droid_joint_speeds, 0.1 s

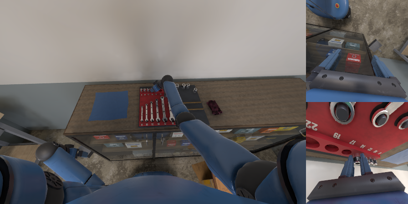R joints -9 43 51 23 -65 -41, 759 -32 1050, 41 42 -81, -71 70 0, 22. L joints 54 -8 123 6 -111 -52, 278 450 1003, 12 0 -99, 0 100 0, 94. Torso joints 825. Base. Camera 105 -3 1743, 60 -3 -80, -5 -100 0

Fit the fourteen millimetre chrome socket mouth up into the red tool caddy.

[-0.01, -0.01, -0.03, 0.00, 0.04, 0.00, 1.00, 0.00, 0.00, 0.00, 0.00, 0.00, 0.00, 0.00, 0.000, 0.000, 0.000, 0.00]
